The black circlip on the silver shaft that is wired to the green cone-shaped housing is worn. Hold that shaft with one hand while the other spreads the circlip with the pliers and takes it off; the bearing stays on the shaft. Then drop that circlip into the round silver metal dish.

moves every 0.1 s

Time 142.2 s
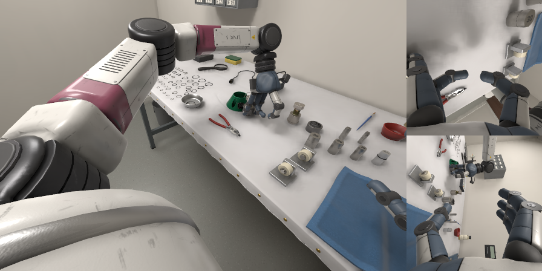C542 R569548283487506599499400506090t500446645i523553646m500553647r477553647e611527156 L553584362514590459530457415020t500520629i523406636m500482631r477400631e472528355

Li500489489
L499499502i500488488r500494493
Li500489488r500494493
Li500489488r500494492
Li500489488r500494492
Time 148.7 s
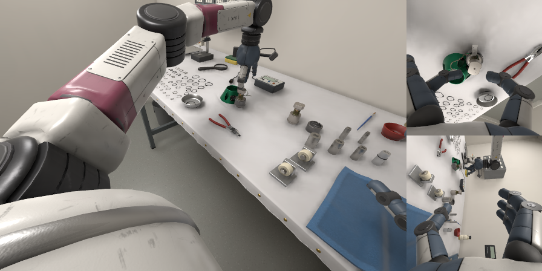C542 R569548283487506599499400506090t500446645i523553646m500553647r477553647e611527156 L539575403500600500457500410040t500530629i523397629m500472631r477398630e479522352

L499509500500517500500
L499512500500515500500
L500513500500509500500
L500512500
L500510500
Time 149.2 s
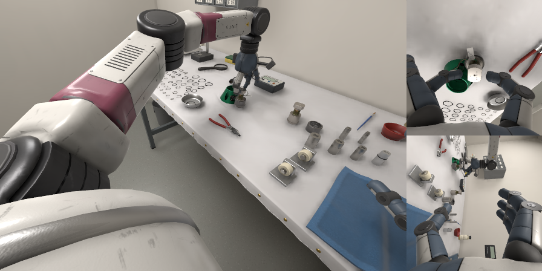C542 R569548283487506599499400506090t500446645i523553646m500553647r477553647e611527156 L539581403500600500441500419040t500530629i523397629m500472631r477398630e478525353

L500508500
hold
L500501500
L500500500
hold
Lt500495500m500504500
Lt500494500m500505500
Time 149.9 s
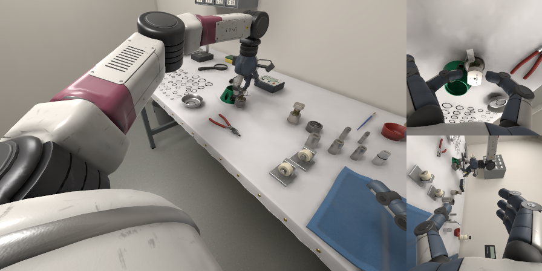C542 R569548283487506599499400506090t500446645i523553646m500553647r477553647e612527156 L539582403500600500442500419037t500528629i523397629m500474631r477398630e477526353

Lm500505500
Lm500505500
Lt500498500m500505500
Lt500498500m500505500
Lt500497500m500505500
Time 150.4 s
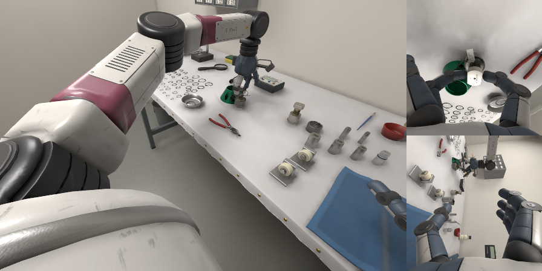C542 R569548283487506599499400506090t500446645i523553646m500553647r477553647e612527156 L539582403500600500442500419025t500524629i523397629m500481631r477398630e477526353

Lt500496500m500505500
Lt500496500m500499500
Lt500500499m500501499
Lt500498498i500502502m500506497r500500499
Lt500496497i500506505m500511495r500503503
Lt500493496i500506505m500514493r500506505
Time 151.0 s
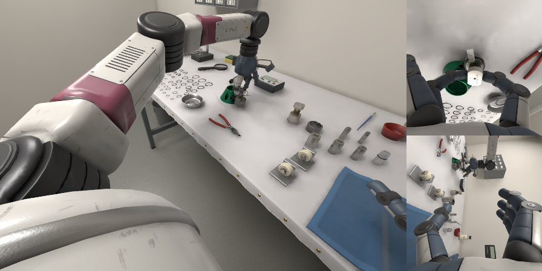C542 R569548283487506599499400506090t500446645i523553646m500553647r477553647e611527156 L539582403500600500442500419021t500521629i523399631m500483630r477401632e477526353

Li500506505m500512494r500507505
Lt500493497i500506505m500512495r500507505
Li500506505r500507505
Li500507505r500507504
Lm500512494r500507504
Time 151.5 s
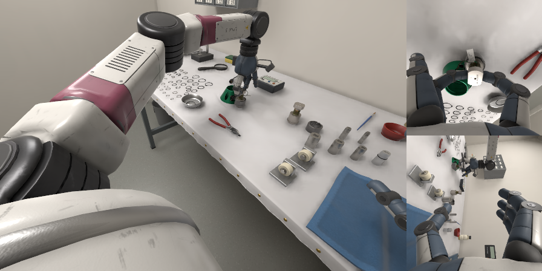C542 R569548283487506599499400506090t500446645i523553646m500553647r477553647e611527156 L539582403500600500442500419019t500521629i523407637m500484630r477410639e477526353

hold
L500499499t500492496i500502501m500514493r500506503
L500498498i500502501r500506503
L501497497i500503502
L501496496i500503502r500504502
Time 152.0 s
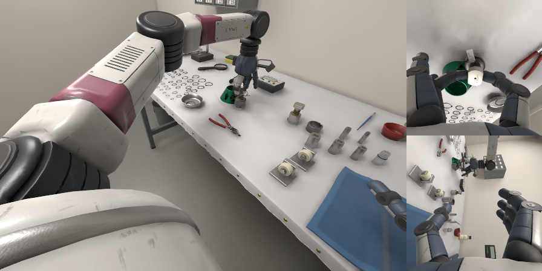C542 R569548283487506599499400506090t500446645i523553646m500553647r477553647e611527156 L539582402500600500442500419019t500521629i523413641m500484631r477420644e477525353

L501497497500495500500
L500498498500487500500i500501500m500514492
L500498499500478500500
L500498500500469500500
L500498500500462500500i500503501
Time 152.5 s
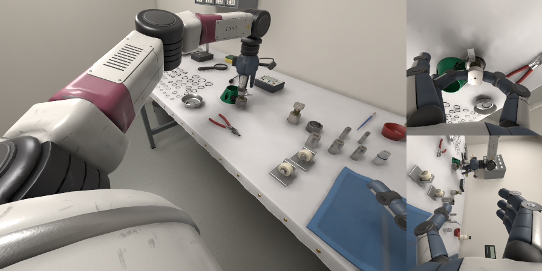C542 R569548283487506599499400506090t500446645i523553646m500553647r477553647e611527156 L540582401500600500463500407019t500521629i523416642m500484631r477422645e477525353

L500499500500458500500
L500499500500457500500i500505502
L500498499500456500500i500505502
L500497499500455499500
L500498500500455499500
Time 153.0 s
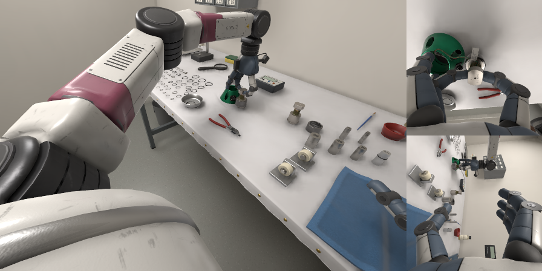C542 R569548283487506599499400506090t500446645i523553646m500553647r477553647e611527156 L540582401500600500547500412019t500521629i523422645m500484631r477422645e477524352

L500499500500456500500
L500499500500456501500
L500498499500455500500
L500498499500455500500
L500498500500456500500
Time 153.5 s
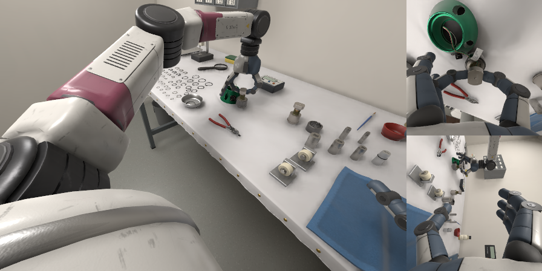C542 R569548283487506599499400506090t500446645i523553646m500553647r477553647e611527156 L540582401500600500595500468019t500521629i523423645m500484631r477422645e477523352

L501498500500456500500
L500498499500459500500
L499498499500465500500
L498499499500476500500
L497500498
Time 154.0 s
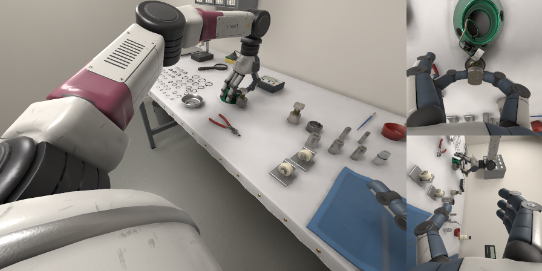C542 R569548283487506599499400506090t500446645i523553646m500553647r477553647e611527156 L540582401500600500591500541019t500521629i523423645m500484631r477422645e477522352

L496501498500498500500
hold
L499500500
hold
hold
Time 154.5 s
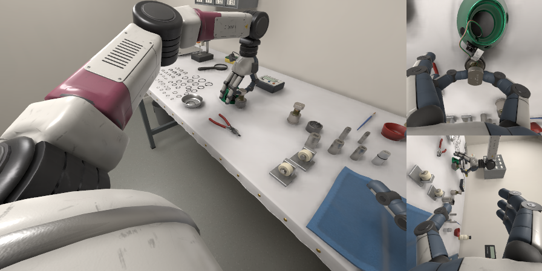C542 R569548283487506599499400506090t500446645i523553646m500553647r477553647e611527156 L539582401500600500590500543019t500521629i523423645m500484631r477422645e476522352

hold
Lt500496498m500507496
Lt500500501m500501500
Lt500501500m500499500
Lt500503500m500498500
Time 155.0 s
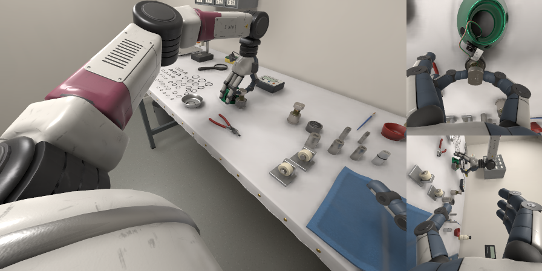C542 R569548283487506599499400506090t500446645i523553646m500553647r477553647e612527156 L539582401500600500590500543022t500522630i523423645m500483631r477422645e476522352

Lt500504499m500496499
Lt500507500i500493497m500490500r500493496
Lt500510501i500484491m500490500r500486492
Lt500506500i500483491r500481489
Lt500501500i500485490r500484490
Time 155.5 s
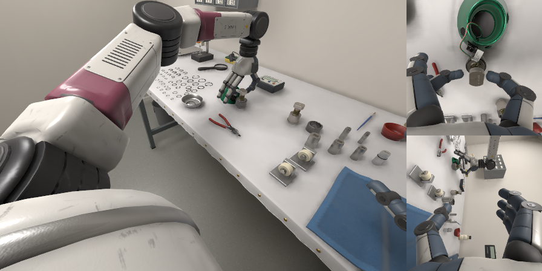C542 R569548283487506599499400506090t500446645i523553646m500553647r477553647e612527156 L539582401500600500590500543040t500531630i523409638m500473631r477409638e476522352

Li500489492r500489492
Lt500498500i500493494
Lr500497497
Li500499499
Lr500498498
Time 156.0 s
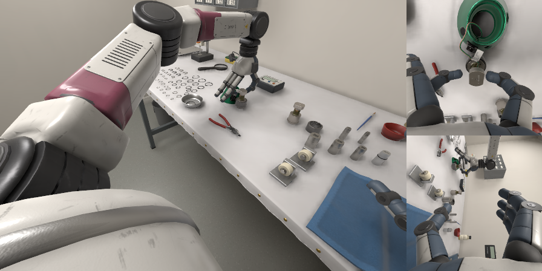C542 R569548283487506599499400506090t500446645i523553646m500553647r477553647e612527156 L539582401500600500590500543040t500530629i523401632m500472631r477400632e476522352

Lr500496497
Li500496497
L500499500r500498498
L500496500i500498498
L500492500
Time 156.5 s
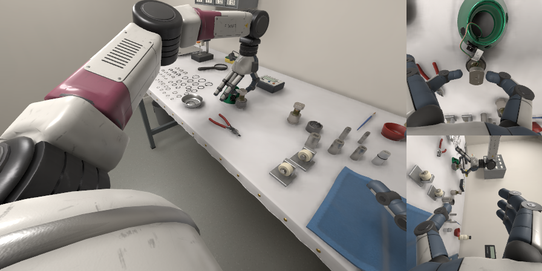C542 R569548283487506599499400506090t500446645i523553646m500553647r477553647e611527156 L539581401500600500590500543040t500530629i523397629m500472631r477397629e476521352

L500488500
L497487503
L494490508
L491494512
L489497514
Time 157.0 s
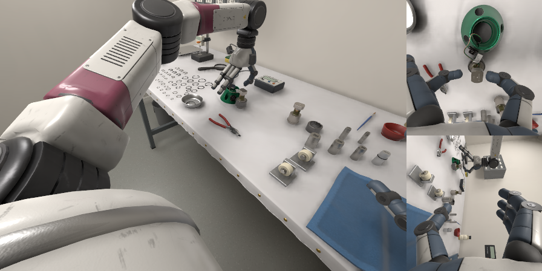C542 R569548283487506599499400506090t500446645i523553646m500553647r477553647e611527156 L536576405500600500591500543040t500530629i523397629m500472631r477397629e476520352

L489499513
L492499510
L495499506
L498500503
R500500500
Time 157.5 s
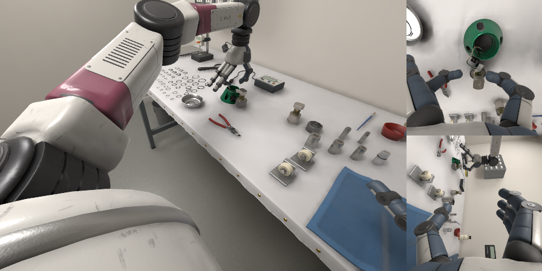C542 R569548283487506599499400506090t500446645i523553646m500553647r477553647e612527156 L533576408500600500590500543040t500530629i523397629m500472631r477397629e477521352

hold
hold
L501502501t500506503m500493504
L502504503t500507504
L503507504t500506503
L503510504
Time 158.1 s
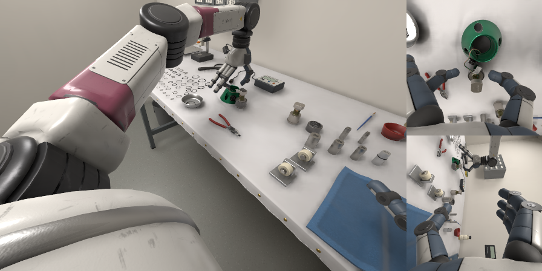C542 R569548283487506599499400506090t500446645i523553646m500553647r477553647e611527156 L533578410500600500590500543052t500535633i523397629m500465635r477397629e479522352

L502511503
L502511502
L505509503
L508506505
L509503506
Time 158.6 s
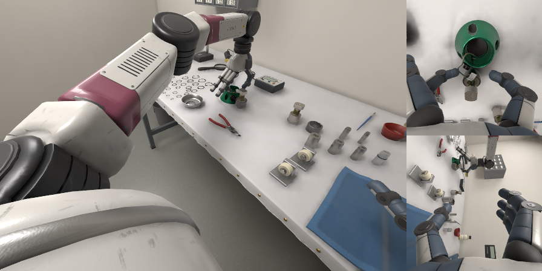C542 R569548283487506599499400506090t500446645i523553646m500553647r477553647e612527156 L536583412500600500591500543053t500536633i523397629m500465635r477397629e484526351

L509501506
L508500506
L507501503e537517484
Le524512489
hold
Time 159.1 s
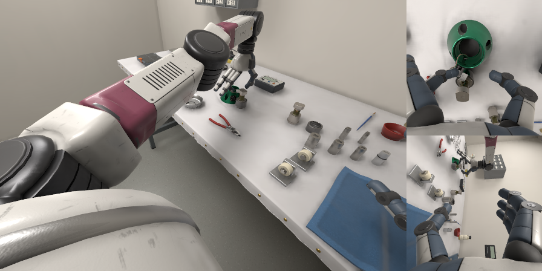C542 R569548283487506599499400506090t500446645i523553646m500553647r477553647e612527156 L539583414500600500590500543054t500536633i523397629m500465635r477397629e500533345

hold
hold
L500497500t500497497m500504496e492494504
L498494499t500495496m500505496e483488507
L497490498m500505497
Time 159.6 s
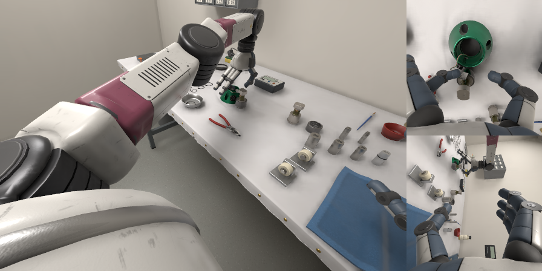C542 R569548283487506599499400506090t500446645i523553646m500553647r477553647e612527156 L539582413500600500590500543046t500533630i523397629m500469631r477397629e497531346

L496488498501499499500
L494489497503497496500
L489491496504495492500t500502502m500502499
L486493493505492489500t500495499i500502502m500508497r500502502
L487497493506491488500t500499500i500501500m500500499r500501500
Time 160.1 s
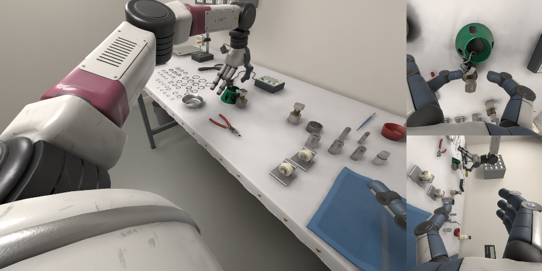C542 R570548283487506599499400506090t500445645i523553646m500553647r477553647e612528156 L535577412509599506586489549041t500532629i523397629m500473630r477397629e473521353

L491500494506493490500i500500499m500498501r500500499
L494500495504495492500i500499499r500499499
L497500497
hold
L500500500500500500500
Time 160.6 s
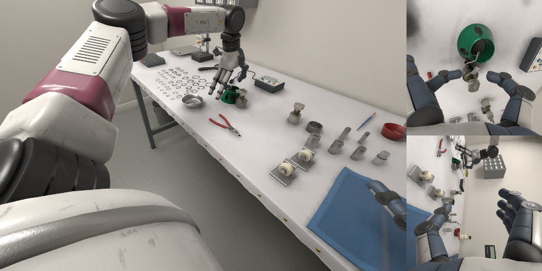C542 R569548283487506599499400506090t500445645i523553646m500553647r477553647e612527156 L532577410520597514580476555042t500531629i523397629m500471631r477397629e457520354

hold
hold
L501505499
L502509499
L501511500
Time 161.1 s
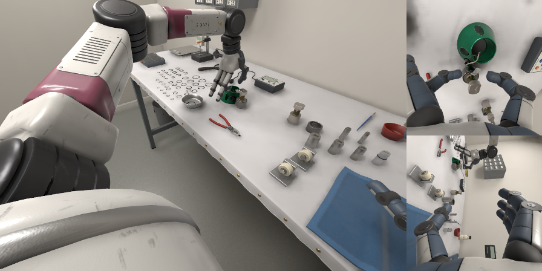C542 R569548283487506599499400506090t500445645i523553646m500553647r477553647e612527156 L533579410520597514580476555042t500531629i523397629m500471631r477397629e457521354

L500511500
L500510500
L501508500
L502505500
L503502501
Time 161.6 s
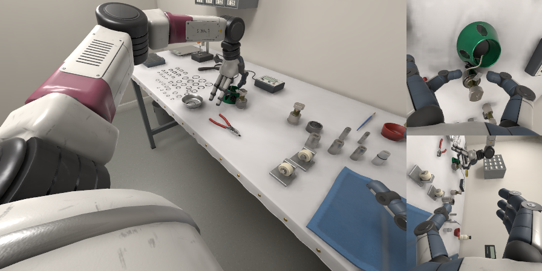C542 R569548283487506599499400506090t500445645i523553646m500553647r477553647e612527156 L533584410520597514580476555042t500531629i523397629m500471631r477397629e457522354

L505500503
L507500505
L508500506
L509500506
L509499507
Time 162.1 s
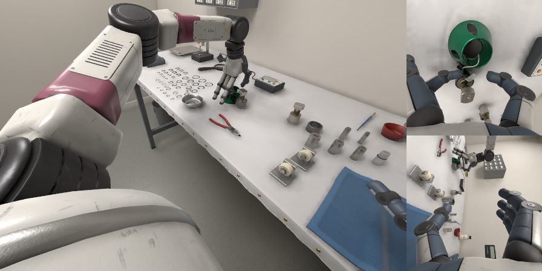C542 R569548283487506599499400506090t500445645i523553646m500553647r477553647e612527156 L537584412520597514580476555042t500531629i523397629m500471631r477397629e463523354

L509499507
L509499507
L509499506
L507499505
L505500503
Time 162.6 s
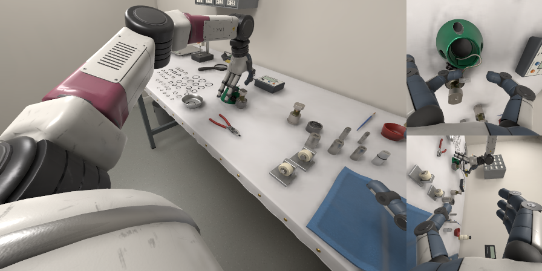C542 R569548283487506599499400506090t500445645i523553646m500553647r477553647e612527156 L541583416520597514580476555042t500531629i523397629m500471631r477397629e471524354

L502500502
L501499501
hold
hold
hold
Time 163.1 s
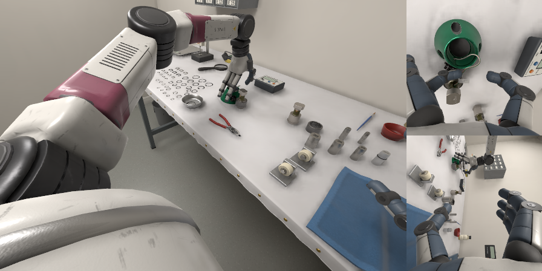C542 R569548283487506599499400506090t500445645i523553646m500553647r477553647e612527156 L542583416520597514580476555042t500531629i523397629m500471631r477397629e472524354

L497500498
L494499496t500503500m500497500
L491495493t500506506m500488511
L488490490t500515515m500484515
L488479489t500521515m500480513
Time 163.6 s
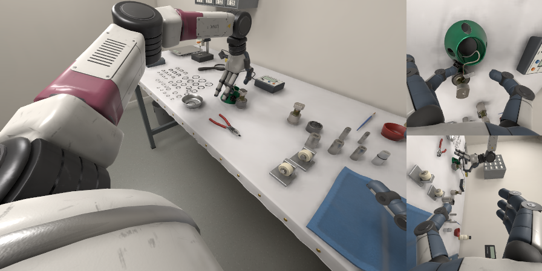C542 R569548283487506599499400506090t500446645i523553646m500553647r477553647e612527156 L538580412520597514580475555066t500541639i523397629m500457643r477397629e465522354

L489470488
L488467484498500502500
L485469479497500503500
L482473474497500505500t500501499
L480476470496500506500
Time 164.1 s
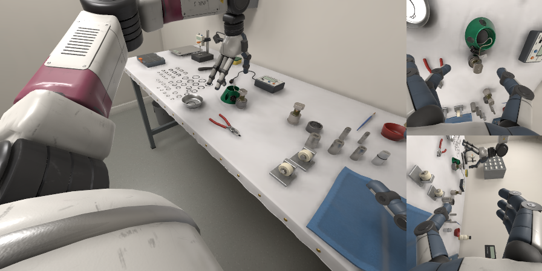C542 R569548283487506599499400506090t500445645i523553646m500553647r477553647e612528156 L530564401515598511581481555090t500554645i523397629m500447647r477397629e455515352

L479478468495500506500
L480480468495500506500
L483484474495500506500
L488489481496501505500
L493495489
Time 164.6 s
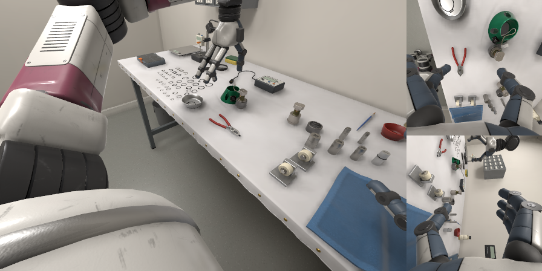C542 R569548283487506599499400506090t500445645i523553646m500553647r477553647e612528156 L520555388506600505583492556090t500555645i523397629m500447647r477397629e447511350

L497498496499500501500
hold
hold
hold
hold
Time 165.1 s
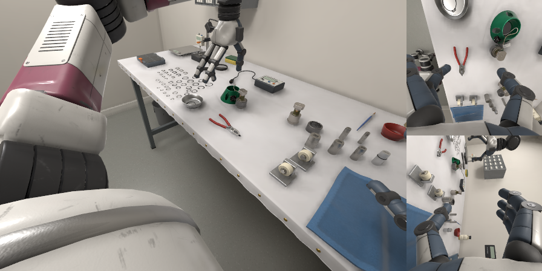C542 R569548283487506599499400506090t500445645i523553646m500553647r477553647e612527156 L520555388506600504582493556090t500555645i523397629m500447647r477397629e447511350

hold
hold
hold
hold
hold
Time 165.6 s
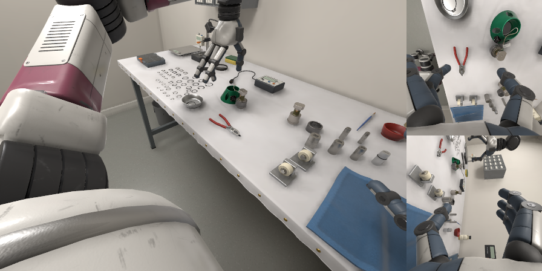C542 R569548283487506599499400506090t500445645i523553646m500553647r477553647e612527156 L520555388506600504582493556090t500555645i523397629m500447647r477397629e447511350

done
